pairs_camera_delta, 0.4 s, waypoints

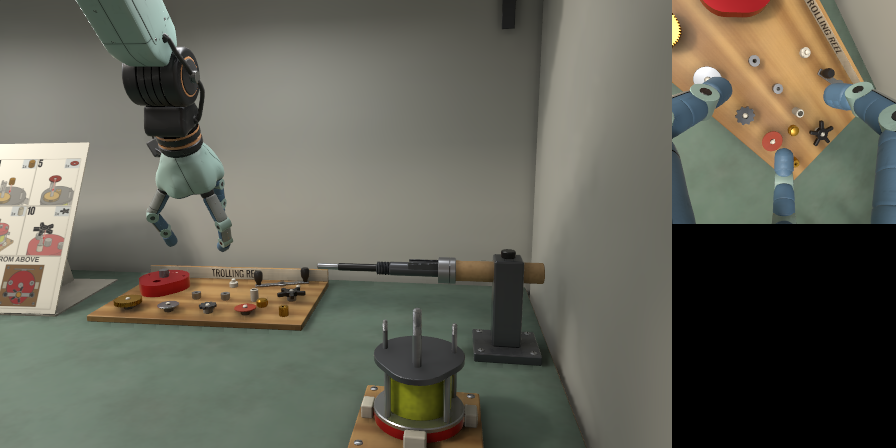R -200 10 859, 7 78 62, 97 -21 15, 76, tips 0 -52 147, 37 21 147, -37 21 147. Base. Camera 309, -3 -98 -20

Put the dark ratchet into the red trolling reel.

position x=+1 y=+26 z=-10 rotation rx=-15.4 ry=-18.2 rz=-8.4 grip=-34 thumb thumb_x=+0 thumb_y=+18 thumb_z=+0 index index_x=-16 index_y=-9 index_z=+0 middle middle_x=+17 middle_y=-9 middle_z=+0 | base forward=-1 left=+0 turn_left=+0.0
